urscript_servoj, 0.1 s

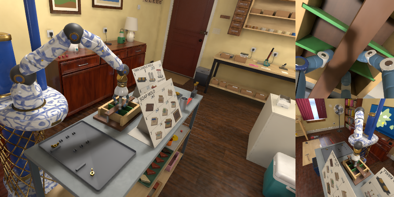R joints -42 42 13 92 -11 47 55, 382 395 925, -1 1 -100, 100 6 -1, 42, tips 0 -29 148, 23 17 148, -24 17 147. Torso joints 583. Base. Camera 998 -430 1549, -40 79 -47, 85 51 13
servoj([-0.7288, 0.7306, 0.2192, 1.6098, -0.1882, 0.8211, 0.9649])
rq_move(179)
set_thumb([0.000, -0.029, 0.148])
set_index([0.023, 0.017, 0.148])
set_middle([-0.024, 0.017, 0.147])
set_torso([0.583])
set_base([0.000, 0.000, 0.0000])

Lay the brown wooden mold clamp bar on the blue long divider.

servoj([-0.7293, 0.7305, 0.2189, 1.6107, -0.1883, 0.8196, 0.9659])
rq_move(125)
set_thumb([0.000, -0.047, 0.147])
set_index([0.036, 0.024, 0.148])
set_middle([-0.036, 0.024, 0.147])
